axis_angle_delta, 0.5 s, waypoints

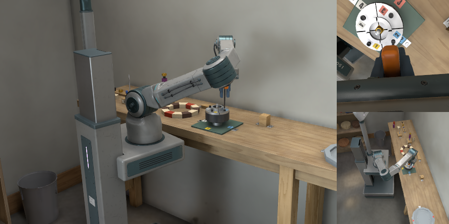R 430 -90 154, -1 1 -100, 83 -56 -1, 17. Base. Camera -892 -1448 720, 57 76 -32, 79 -61 -4

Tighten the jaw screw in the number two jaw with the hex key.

position: -0.2 0.0 -0.2; rotation: 0.01 -0.01 1.00 62.6; gripper: 0.0
